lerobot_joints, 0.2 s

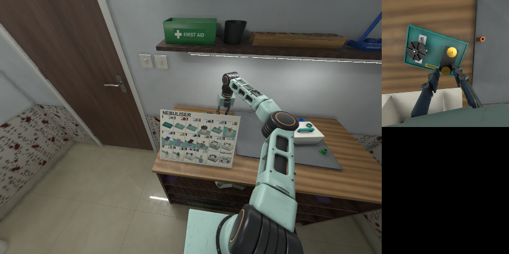R joints 27 86 92 58 -88 94 23, 681 22 99, 0 0 -100, 16 -99 0, 39. Torso joints 393. Base. Camera 0 145 691, 69 9 -72, 13 -99 0
{"j1.pos": 26.8, "j2.pos": 86.1, "j3.pos": 92.1, "j4.pos": 58.3, "j5.pos": -87.8, "j6.pos": 93.9, "j7.pos": 22.5, "grip.pos": 28, "t1.pos": 393.5, "forward.pos": 0.0, "left.pos": 0.0, "turn_left.pos": 0.0}

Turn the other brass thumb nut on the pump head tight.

{"j1.pos": 26.8, "j2.pos": 86.1, "j3.pos": 92.3, "j4.pos": 58.3, "j5.pos": -87.9, "j6.pos": 94.0, "j7.pos": -2.9, "grip.pos": 28, "t1.pos": 393.1, "forward.pos": 0.0, "left.pos": -0.2, "turn_left.pos": 0.0}
